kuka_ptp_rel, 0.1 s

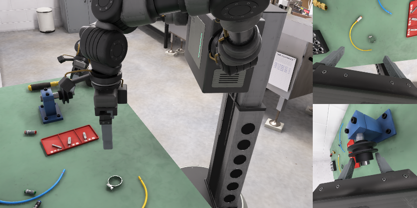R joints 80 27 -91 87 -32 3 139, 634 -6 83, 26 75 -61, 26 -66 -70, 59. L joints -25 134 19 107 -65 34 132, 449 476 247, 0 0 -100, 0 -100 0, 110. Torso joints 715. Camera 407 1024 653, -11 -84 -52, -99 10 4

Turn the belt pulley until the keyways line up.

R: GRIP(64.8)
